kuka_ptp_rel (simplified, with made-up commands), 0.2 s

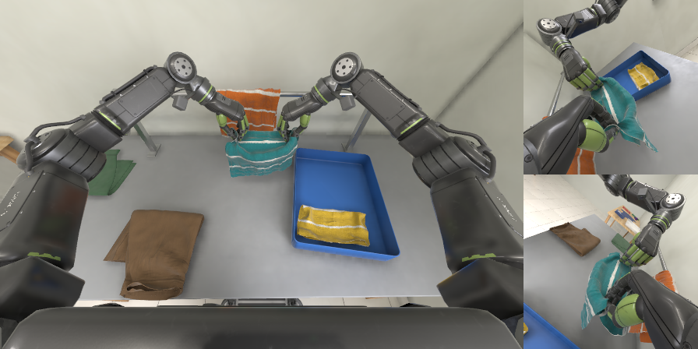R joints 77 30 -63 72 104 -81 -51, 542 -87 276, -2 5 -100, -1 100 5, 0, tips 17 44 121, 21 59 125, 5 58 125, -13 53 122, -27 54 110. L joints 81 30 -69 72 108 -77 -51, 544 90 275, -1 -5 -100, 0 100 -5, 0, tips 16 -44 121, 20 -59 126, 4 -57 125, -13 -52 122, -28 -54 110. Torso joints 471. Base. Head 0 52. Camera 100 6 652, 61 0 -79, 0 -100 0

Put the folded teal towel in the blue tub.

R: PTP_REL {A1 0.14, A2 -0.29, A3 -0.15, A4 0.14, A5 -0.20, A6 0.11, A7 0.43}
R: SET_index({index_x 0.1, index_y -1.0, index_z -0.7})
L: PTP_REL {A1 0.02, A2 0.32, A3 0.07, A4 0.07, A5 0.11, A6 -0.26, A7 -0.15}
SET_base({forward 1.6, left -48.1, turn_left 0.00})
